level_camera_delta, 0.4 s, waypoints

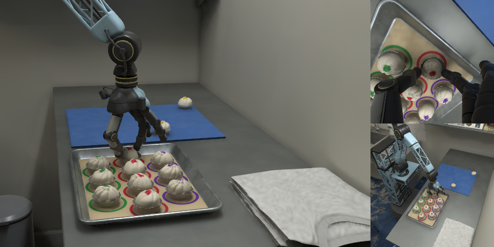R -145 473 1274, 2 100 2, 64 -3 77, 46, tips 0 -37 176, 30 111 167, 0 32 177, -30 111 167. Base. Camera 523, 1 30 95, 100 -3 0

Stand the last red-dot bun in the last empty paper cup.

R497433538501499500514t500493500i500511492m500509500r500511491 B500500500
